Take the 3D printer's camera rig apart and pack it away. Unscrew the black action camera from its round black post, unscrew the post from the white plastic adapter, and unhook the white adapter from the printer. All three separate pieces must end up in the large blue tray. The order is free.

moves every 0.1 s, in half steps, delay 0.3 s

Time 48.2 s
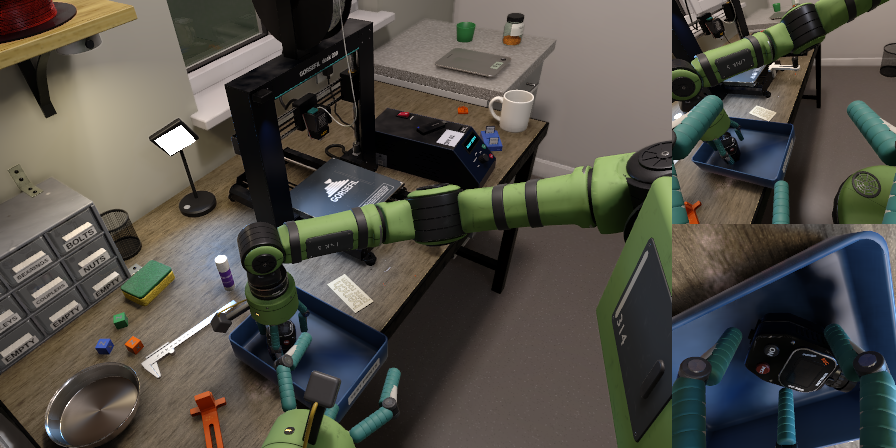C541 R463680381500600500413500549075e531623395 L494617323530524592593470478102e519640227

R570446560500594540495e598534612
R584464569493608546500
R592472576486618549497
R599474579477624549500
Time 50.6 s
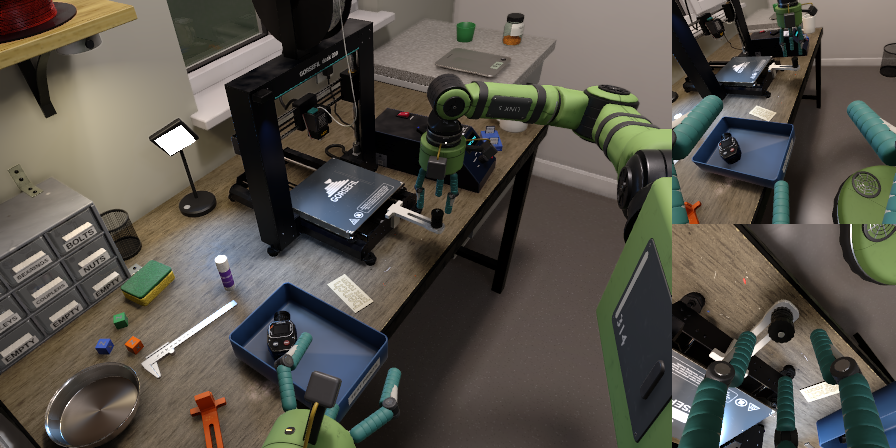C541 R542656443498600500562501422052e611611440 L494617323530524592593470478102e519640227

hold
R500514500500512500497
R500530500500524500495
R500546500500534500500
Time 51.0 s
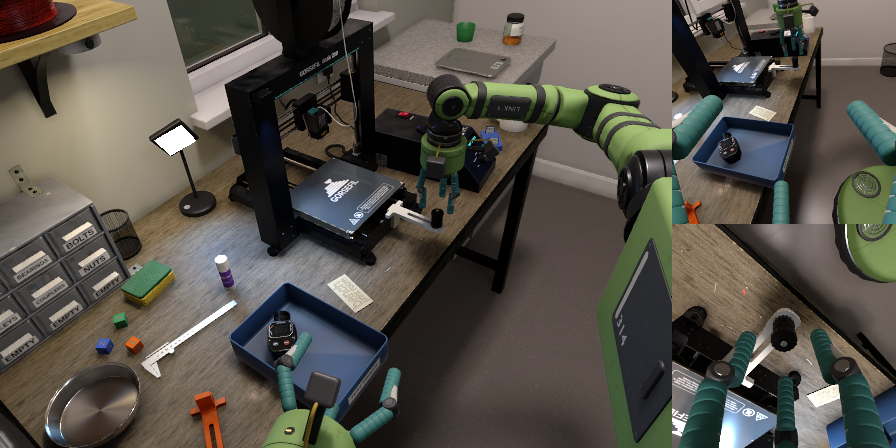C541 R543656443500600500559500419052e611610440 L494617322530524592593470478102e519640228

R500552500500538500500
R500554500500540500500
R499548497500538500500
R499536497500528500500
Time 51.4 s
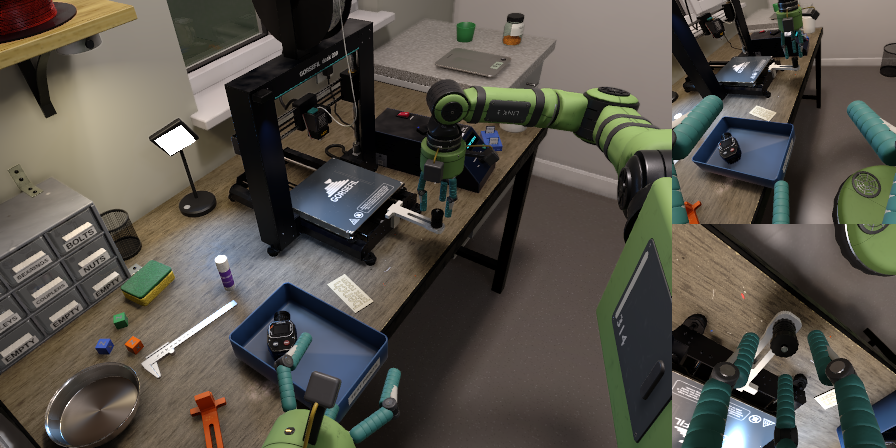C541 R542659443500600500551500414047e612612440 L494617322530524592593470478102e519640228

hold
hold
hold
R500500500
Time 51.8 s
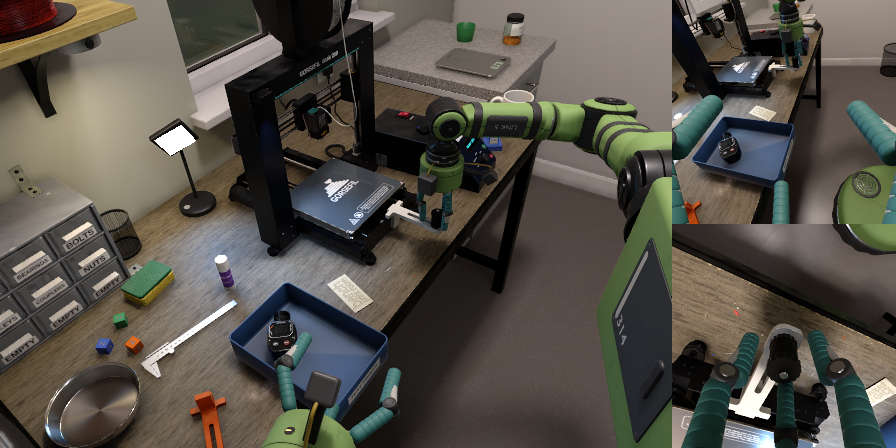C541 R543667443500600500533499406047e612616439 L494617322530524592593470478102e519640227

R500500500500500500471
hold
hold
hold
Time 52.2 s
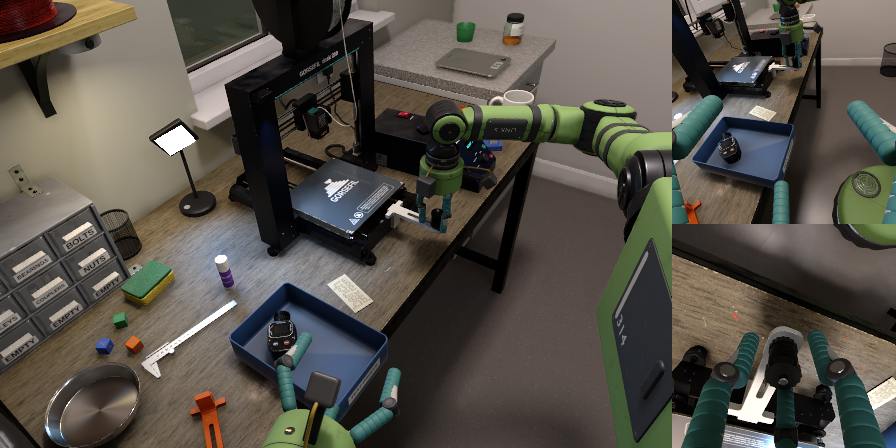C541 R542668443500600500530500405047e612616439 L494617322530524592593470478102e519640227

hold
hold
hold
hold
R500500500500490500500
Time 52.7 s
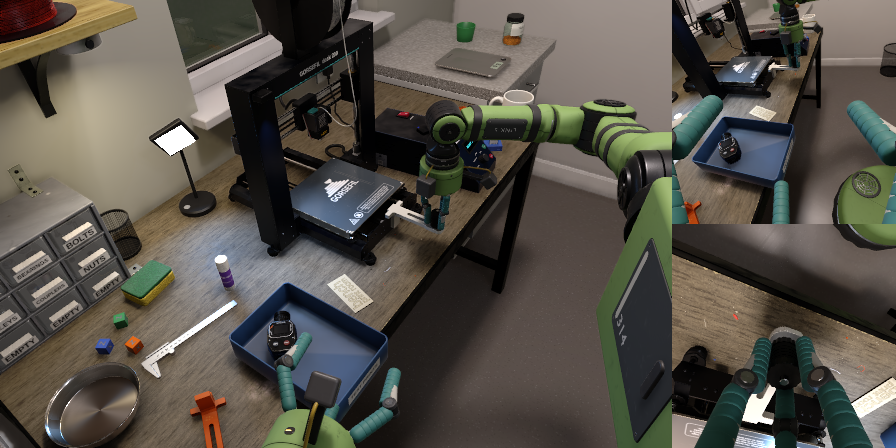C541 R542668443500600500530500405025e612616439 L494617322530524592593470478102e519640227

R500500500500478500500
R500500500499458502500
R500500500499440502500
R498500499499420502500
R498500499500400500500
R498500499502378501500
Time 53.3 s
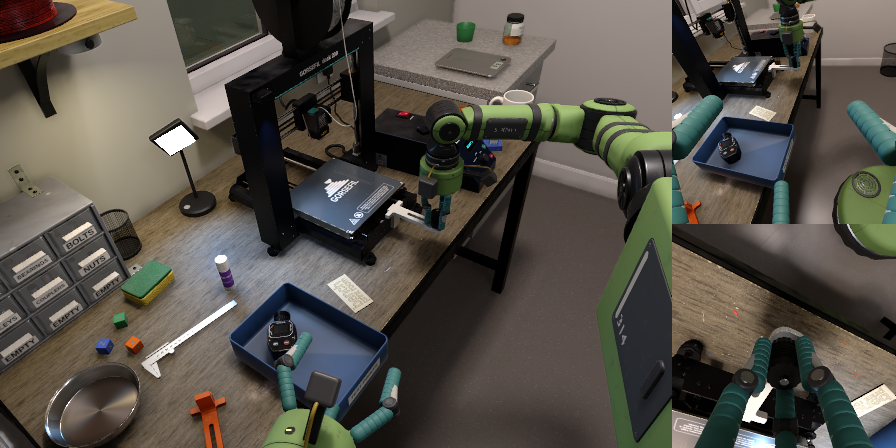C541 R543668443500600500542500409025e612616439 L494617323530524592593470478102e519640228

R500500500499358502500
R500500500499344502500
R500500500499336502500
R500500500499334502500
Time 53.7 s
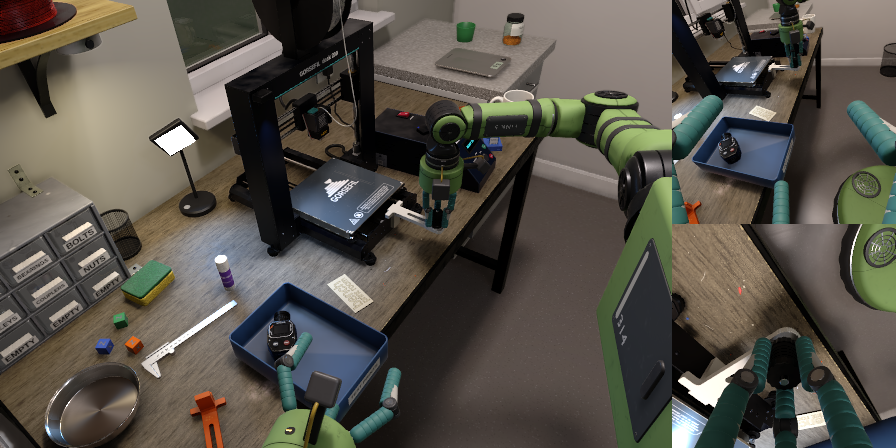C541 R543668443500600500583500443025e612613440 L494617322530524592593470478102e519640228

R500500500500334500500
R500500500500334500500
R500500500500334500500
R500500500500334500500
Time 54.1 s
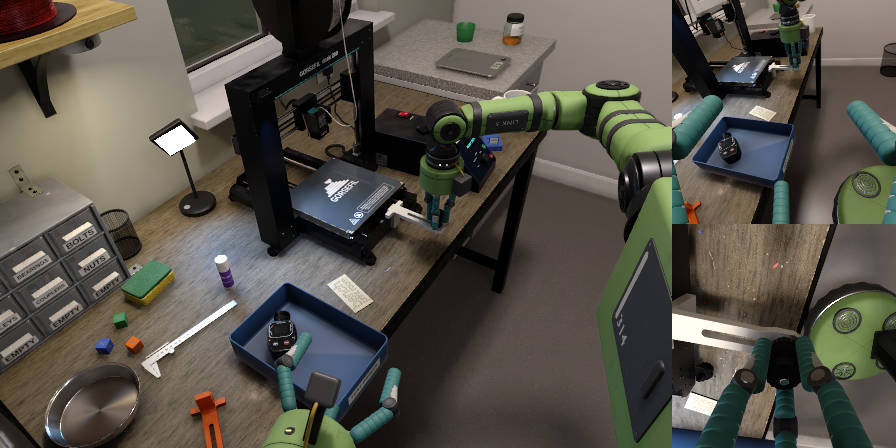C541 R543668443500600500597500526025e612609441 L494617322530524592593470478102e519640228

R500500500499334502500
R500500500499334502500
R500500500500334500500
R500500500500334500500
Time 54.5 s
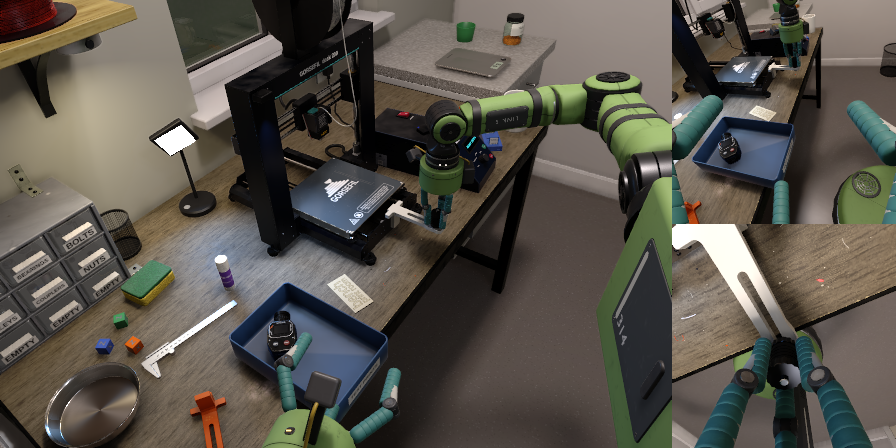C541 R542668443500600500541500591025e612605441 L494617322530524592593470478102e519640228

R500500500500334500500
R500500500500334500500
R500500500500334500500
R500500500500334500500
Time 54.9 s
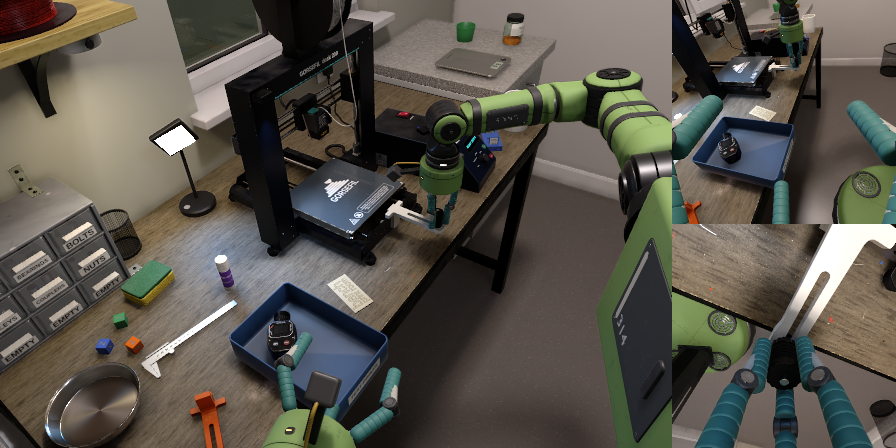C541 R542668443500600500455500589025e612604441 L494617322530524592593470478102e519640228

R500500500500334500500
R500500500500334500500
R500500500500332500500
R500500500500332500500
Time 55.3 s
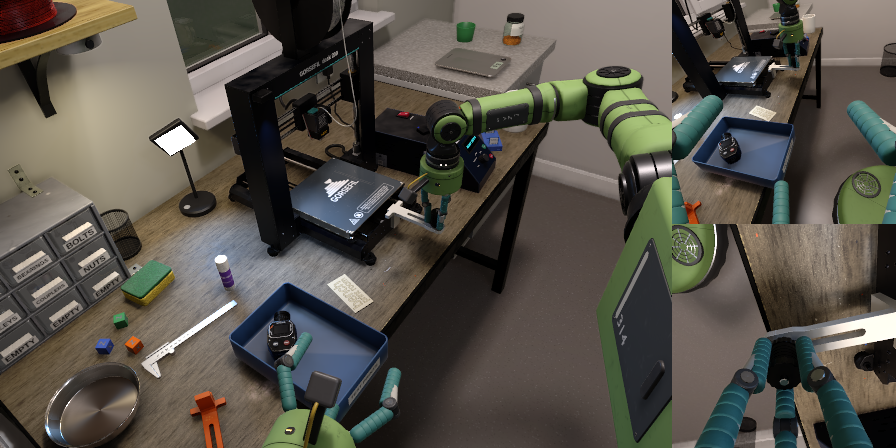C541 R542668443500600500402500522025e612603441 L494617322530524592593470478102e519640227

R500500500500336500500
R500500500500350500500
R500500500500372500500
R500500500500414500500
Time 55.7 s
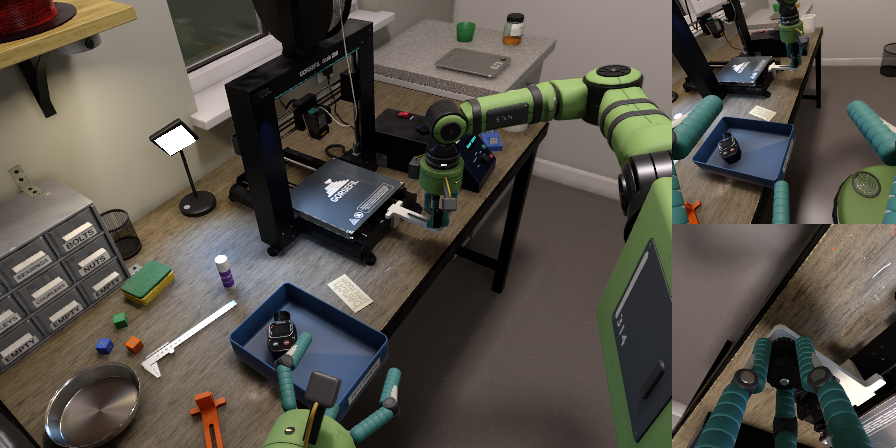C541 R542668443500600500422500438024e612602441 L494617322530524592593470478102e519640227

R500500500500452500500
hold
hold
hold
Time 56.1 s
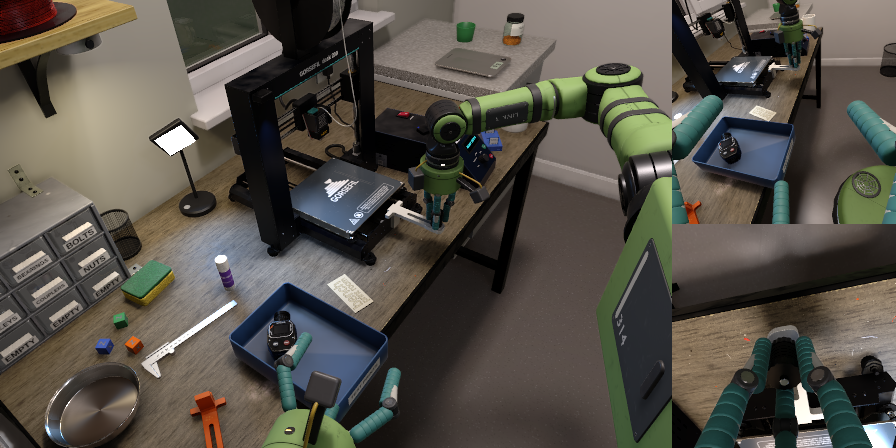C541 R542668443500600500475500403024e612602442 L494617322530524592593470478102e519640227

hold
R500500500500500500513
hold
hold
hold
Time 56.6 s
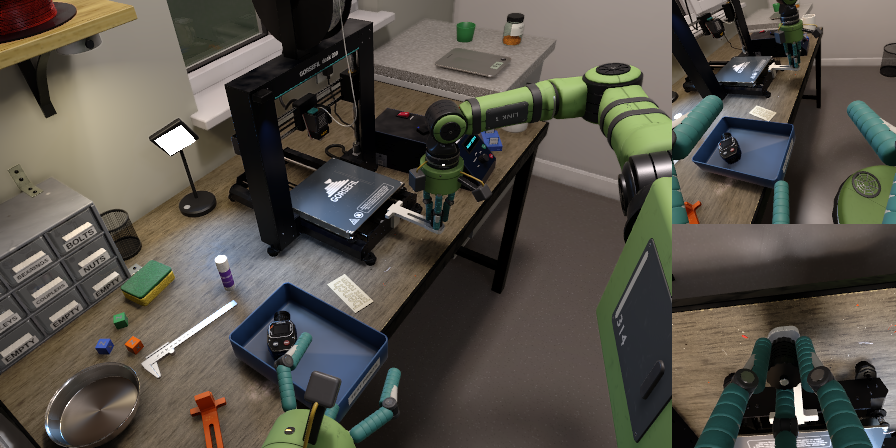C541 R542668443500600500480500402024e612602442 L494617322530524592593470478102e519640227

R500500500500514500500
R500500500500536500500
R500500500500572500500
R500500500500610500500e500502500
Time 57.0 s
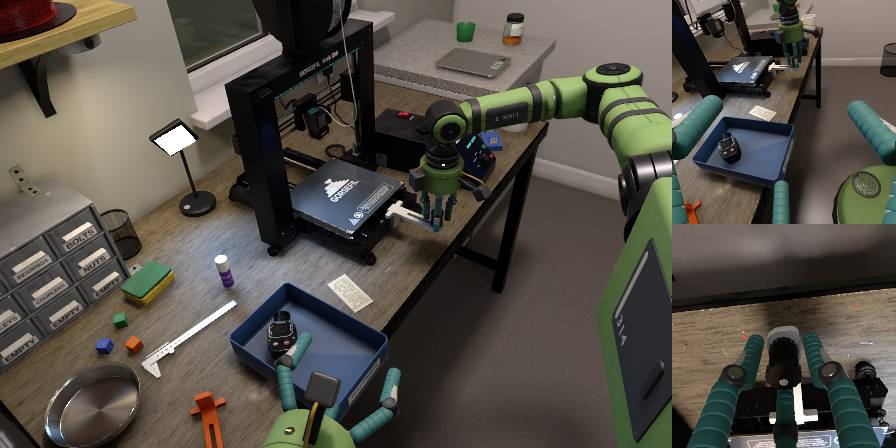C541 R542668443500600500480500402038e612602442 L494617322530524592593470478102e519640227

R500500500500640500500
R500500500500656500500
R500500500500662500500
R500500500500666500500
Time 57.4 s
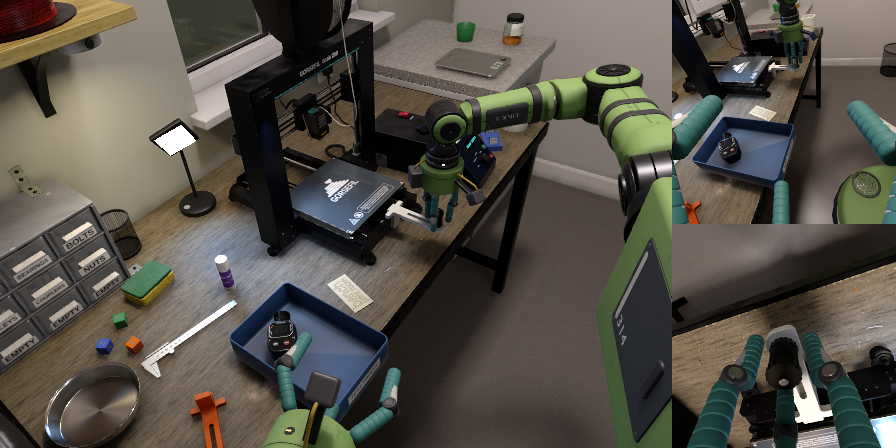C541 R542668443500600500453500412038e612602442 L494617322530524592593470478102e519640227

R500500500500666500500e500498500
R500500500498668499500
R500500500498666499500
R500500500498666499500
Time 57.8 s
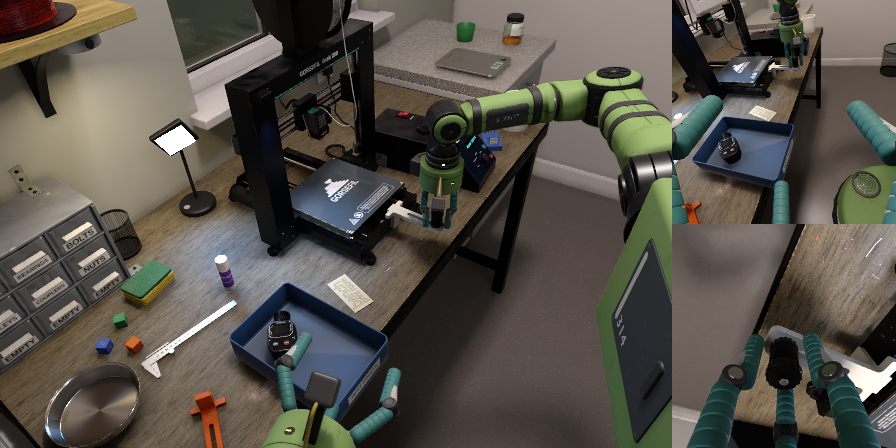C541 R542668443500600500403500477038e612603441 L494617322530524592593470478102e519640227

R500500500500666500500
R500500500501666498500
R500500500500668500500
R500500500500668500500
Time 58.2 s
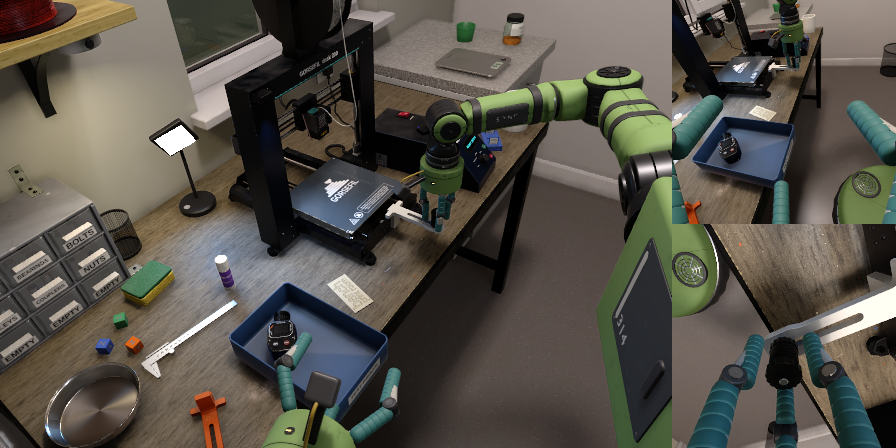C541 R542668443500600499421500561038e612603441 L494617322530524592593470478102e519640227

R500500500498668499500
R500500500498666499500
R500500500498666499500
R500500500501666498500
